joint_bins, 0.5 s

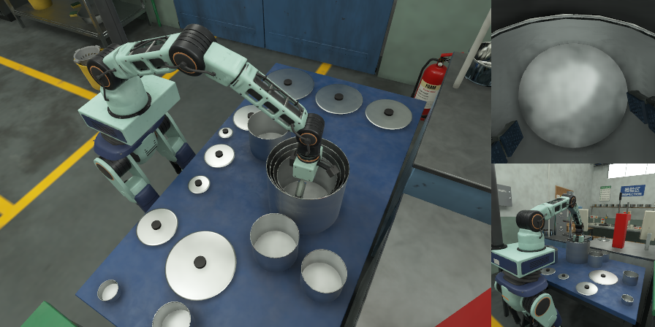R joints -1 64 11 67 -12 50 7, 652 75 75, 0 0 -100, 12 -99 0, 133. Torso joints 408. Base. Camera 866 -507 971, -39 51 -77, 85 51 -9

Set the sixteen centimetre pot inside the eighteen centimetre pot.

128 127 128 129 128 127 128 217 128 128 128 128
